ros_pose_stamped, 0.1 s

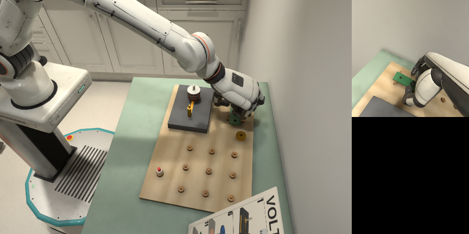R 803 139 38, -2 15 -99, 99 13 0, 25, tips 23 35 155, 23 99 157, 9 62 106, -14 57 94, -30 55 85. Camera 829 -446 670, -25 59 -77, 94 33 -5
pose: {position: {x: 0.8026, y: 0.1390, z: 0.0383}, orientation: {x: -0.658, y: -0.749, z: -0.050, w: 0.057}}
gripper: {position: 0.0246}
thumb: {thumb_x: 0.0234, thumb_y: 0.0345, thumb_z: 0.1547}
index: {index_x: 0.0234, index_y: 0.0992, index_z: 0.1568}
middle: {middle_x: 0.0089, middle_y: 0.0617, middle_z: 0.1058}
ring: {ring_x: -0.0136, ring_y: 0.0572, ring_z: 0.0941}
little: {little_x: -0.0299, little_y: 0.0554, little_z: 0.0846}

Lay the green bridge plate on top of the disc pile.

pose: {position: {x: 0.8026, y: 0.1380, z: 0.0312}, orientation: {x: -0.661, y: -0.746, z: -0.055, w: 0.053}}
thumb: {thumb_x: 0.0235, thumb_y: 0.0345, thumb_z: 0.1548}
index: {index_x: 0.0232, index_y: 0.0991, index_z: 0.1568}
middle: {middle_x: 0.0089, middle_y: 0.0617, middle_z: 0.1059}
ring: {ring_x: -0.0137, ring_y: 0.0574, ring_z: 0.0942}
little: {little_x: -0.0297, little_y: 0.0554, little_z: 0.0847}
